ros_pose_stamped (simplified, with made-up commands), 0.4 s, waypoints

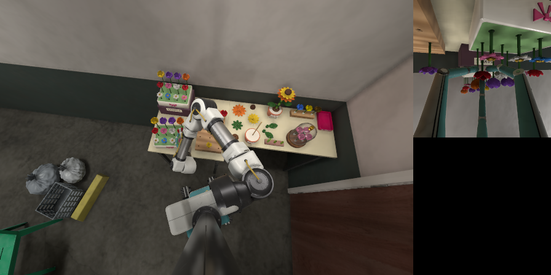R 508 -8 132, 93 -7 -36, 25 85 47, 26, tips 0 -16 199, 14 9 199, -21 13 199. Base. Camera 29 -22 1179, 34 -12 -93, -34 -94 0
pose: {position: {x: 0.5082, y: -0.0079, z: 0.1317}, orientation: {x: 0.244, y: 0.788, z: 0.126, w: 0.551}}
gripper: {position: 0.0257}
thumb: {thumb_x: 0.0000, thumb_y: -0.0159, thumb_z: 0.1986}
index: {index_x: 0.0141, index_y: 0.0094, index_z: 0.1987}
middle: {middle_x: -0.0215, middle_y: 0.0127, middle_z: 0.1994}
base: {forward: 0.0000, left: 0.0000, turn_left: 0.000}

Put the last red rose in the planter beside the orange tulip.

pose: {position: {x: 0.5070, y: -0.0072, z: 0.1303}, orientation: {x: 0.244, y: 0.790, z: 0.125, w: 0.548}}
gripper: {position: 0.0348}
thumb: {thumb_x: 0.0000, thumb_y: -0.0222, thumb_z: 0.1984}
index: {index_x: 0.0198, index_y: 0.0129, index_z: 0.1987}
middle: {middle_x: -0.0268, middle_y: 0.0156, middle_z: 0.1996}
base: {forward: 0.0000, left: 0.0001, turn_left: 0.000}
